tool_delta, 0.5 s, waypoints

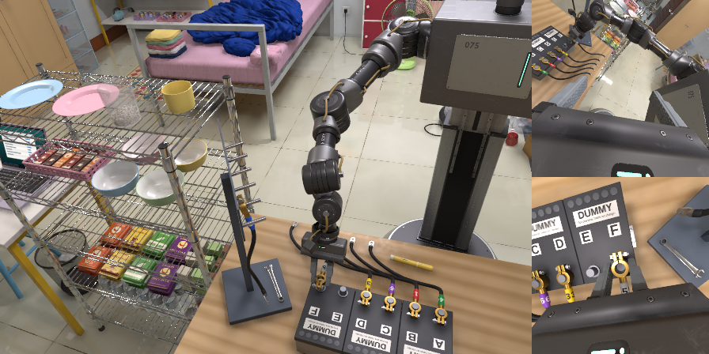R 53 886 626, -13 92 -36, -94 0 34, 28. L 580 464 764, -80 50 32, 15 -36 92, 110. Camera 1001, -7 64 77, 99 11 0

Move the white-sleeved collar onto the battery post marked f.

R497500507500500500472 L500500500
